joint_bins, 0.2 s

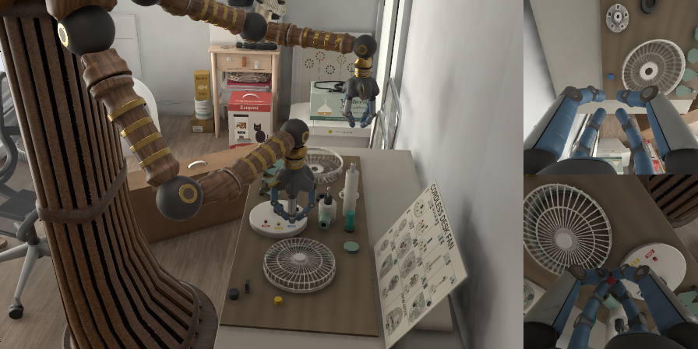R joints 44 39 -92 102 39 -98 -34, 577 -82 902, 1 -1 -100, 1 100 -1, 15, tips 0 -17 178, 17 0 178, 0 17 178, -17 0 178. L joints 47 63 -79 68 61 -89 64, 790 407 1000, 0 0 -100, -70 -71 0, 33, tips 0 26 179, 26 0 178, 0 -26 178, -27 0 178. Torso joints 533. Base. Camera 623 -1470 1886, -9 85 -52, 99 10 0

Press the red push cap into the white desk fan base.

125 124 113 141 123 127 122 0 128 128 128 128 128 128 128 128 128 128 128 128 128 128 128 128 128 128 128 44 128 128 128 128 128 128 128 128 128 128 128 128 128 128 128 128
